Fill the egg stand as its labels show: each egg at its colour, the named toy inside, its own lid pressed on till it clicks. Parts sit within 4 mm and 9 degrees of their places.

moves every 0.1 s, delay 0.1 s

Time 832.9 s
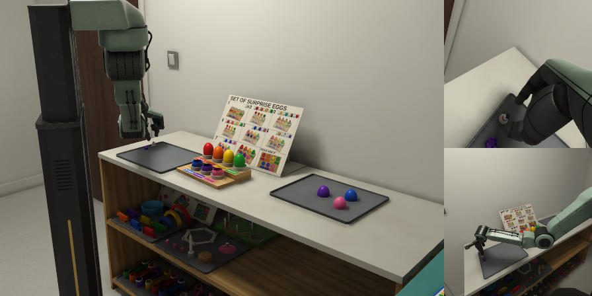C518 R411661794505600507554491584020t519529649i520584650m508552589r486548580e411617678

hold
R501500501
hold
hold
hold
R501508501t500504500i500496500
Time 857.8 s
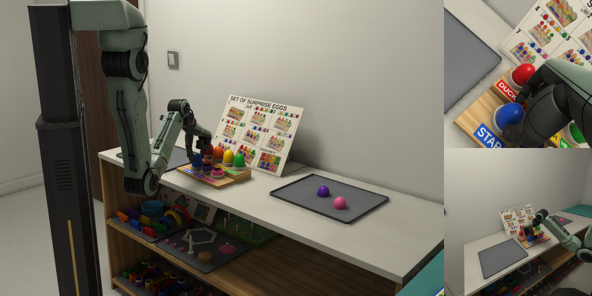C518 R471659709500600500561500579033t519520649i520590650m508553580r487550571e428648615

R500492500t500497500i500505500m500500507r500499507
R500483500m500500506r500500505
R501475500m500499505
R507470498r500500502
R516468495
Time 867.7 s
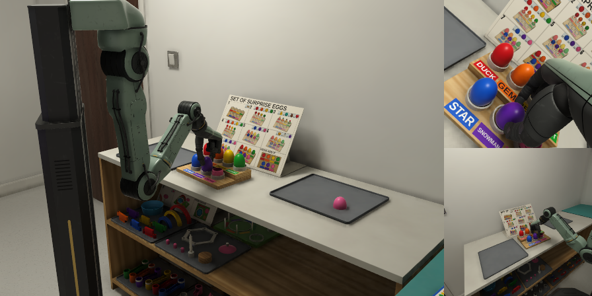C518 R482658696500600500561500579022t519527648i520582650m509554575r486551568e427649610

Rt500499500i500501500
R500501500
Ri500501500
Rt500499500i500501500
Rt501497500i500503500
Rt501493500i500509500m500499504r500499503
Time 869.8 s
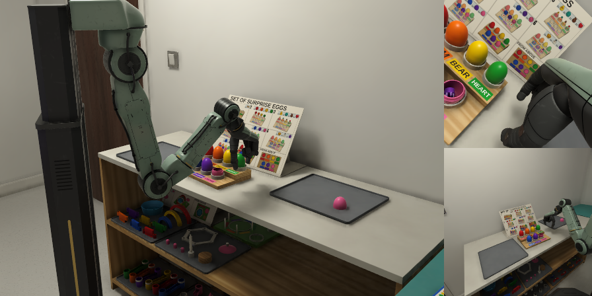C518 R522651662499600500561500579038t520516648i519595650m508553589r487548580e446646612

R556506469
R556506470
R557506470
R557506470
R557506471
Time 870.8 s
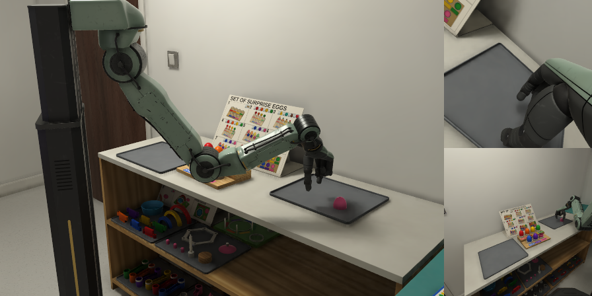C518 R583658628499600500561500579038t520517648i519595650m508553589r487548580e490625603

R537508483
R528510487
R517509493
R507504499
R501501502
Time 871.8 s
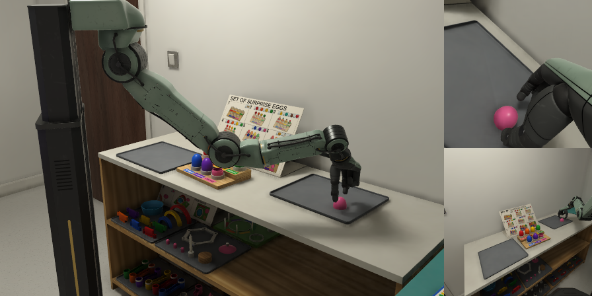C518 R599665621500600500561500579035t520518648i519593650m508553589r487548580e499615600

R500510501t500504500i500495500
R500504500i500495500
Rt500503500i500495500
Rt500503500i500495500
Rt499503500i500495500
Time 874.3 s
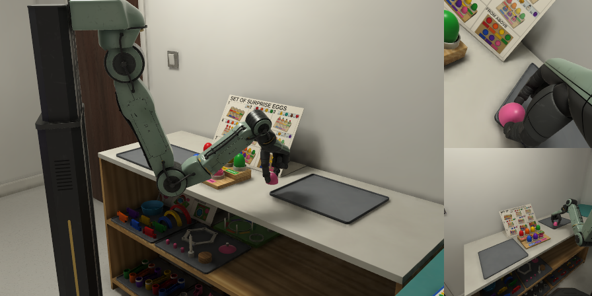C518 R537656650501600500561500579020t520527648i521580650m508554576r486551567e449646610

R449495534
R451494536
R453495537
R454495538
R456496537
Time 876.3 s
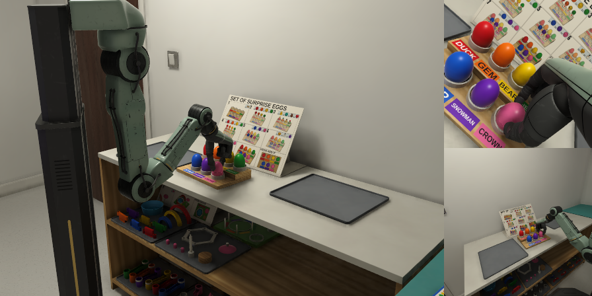C518 R492659684500600500561500579021t520527648i521581650m508554576r487551567e426649607

R500517500
R500516500
hold
hold
R500508500
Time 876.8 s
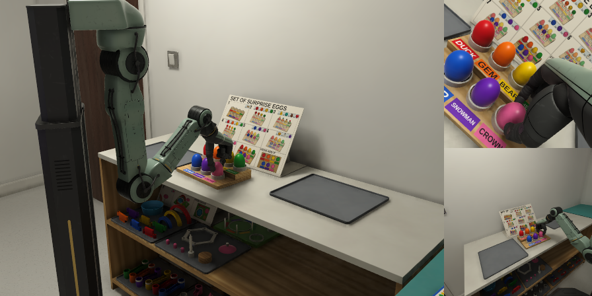C518 R492660684501600501561499579022t519526648i521580649m508554576r487551567e425649606

R500501500
R500498500
R500496499
R500496499
hold
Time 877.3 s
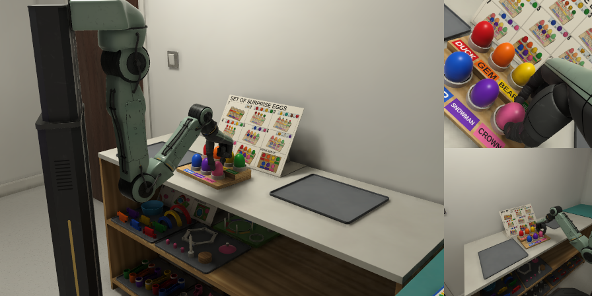C518 R492658684500600500561500579021t520527648i521581649m508554576r487551567e426649607

hold
hold
R499502500t501509498i501491498
R499503500t500499500i500499500
R500502500i500501500
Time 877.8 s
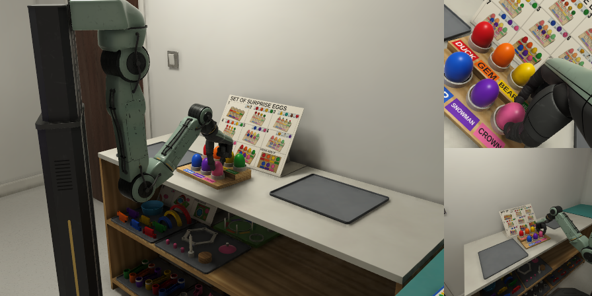C518 R492659684500600500561500579023t520526648i520581650m508554576r487551567e426649607

hold
Rt500500499i500501500
Rt500499500i500501500
Rt500495500i500505500m500500501r500500501
Rt500492501i499510500m500499506r500498506
R500497500t500490500i499513500m500498509r500499506
R500492500t500490500i499512500m500498509r500499507
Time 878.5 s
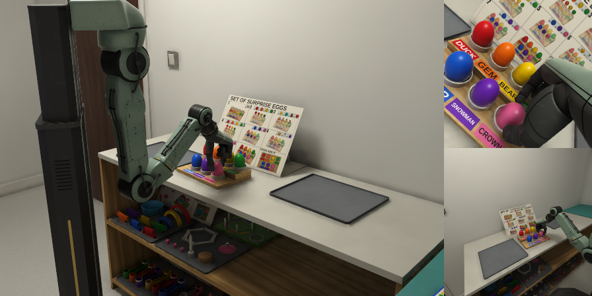C518 R492659684500600500561500579034t519519649i520591650m508553580r487549571e426649607

R500483500t500494500m500500507r500499506
R500477500r500499505
R500475500502500499500r500500503
R499476500503500497500m500500501r500500502
R499477499506500494500m500500501
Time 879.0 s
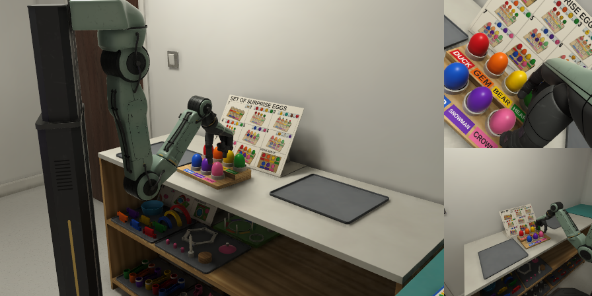C518 R492648684502600502561497579046t519511649i519600650m508552589r487549579e430648611

R498479498508500493500
R499482498507500494500
R499485499505500496500
R500491500
hold
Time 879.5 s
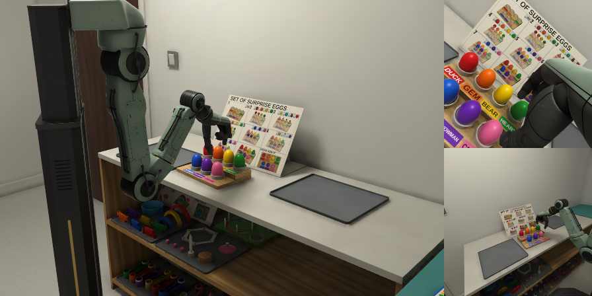C518 R492638684512598513560482578046t519511649i519600650m508552589r487548580e428649609

hold
hold
hold
hold
hold
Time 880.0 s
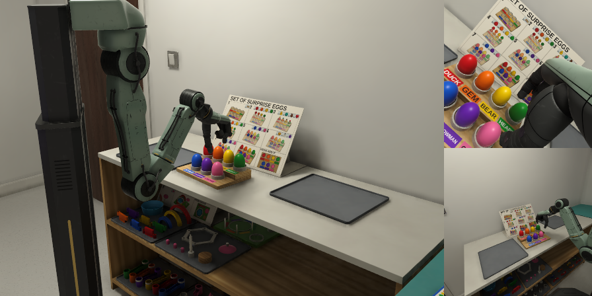C518 R492637684512598513560483578046t519511649i519600650m508552589r487548580e428649609

hold
hold
hold
hold
hold
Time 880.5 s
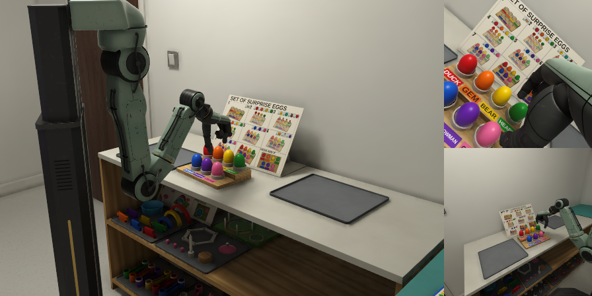C518 R492637684512598513560483578046t519511649i519600650m508552589r487548580e428649609

done
